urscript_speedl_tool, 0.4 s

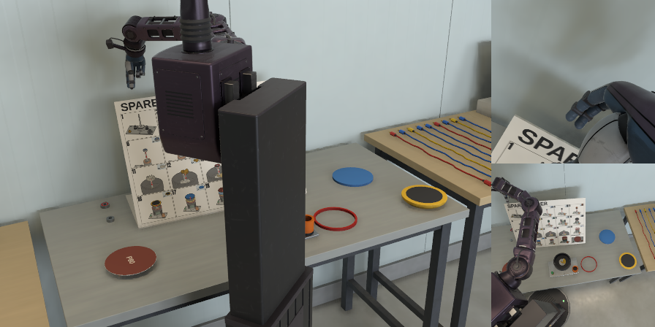R -391 530 1799, -5 97 -22, -22 21 95, 47, tips 13 9 104, 20 69 105, 5 69 105, -9 34 55, -18 33 50. Base. Camera 952, -1 42 91, 100 4 0

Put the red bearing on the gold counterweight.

speedl(in_tool([0.000, -0.001, 0.000, 0.00, 0.00, 0.00]), a=5)
rq_move(109)
set_thumb([0.000, 0.000, 0.000])
set_index([0.000, 0.000, 0.000])
set_middle([0.000, 0.000, 0.000])
set_ring([0.000, 0.000, 0.000])
set_little([0.000, 0.000, 0.000])
set_base([0.052, 0.223, 0.426])
